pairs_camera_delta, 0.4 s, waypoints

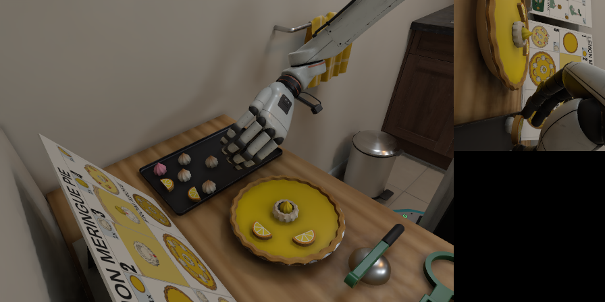R 27 10 715, -71 59 38, -4 50 -87, 41, tips 19 34 176, 30 97 178, 6 95 177, -18 90 173, -39 94 155. Camera 1370, -6 -80 -60

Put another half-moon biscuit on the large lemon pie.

position x=+40 y=+5 z=-35 rotation rx=-1.3 ry=-20.1 rz=-16.1 grip=-15 thumb thumb_x=+1 thumb_y=+6 thumb_z=-1 index index_x=+0 index_y=-6 index_z=-1 middle middle_x=+0 middle_y=+1 middle_z=+0
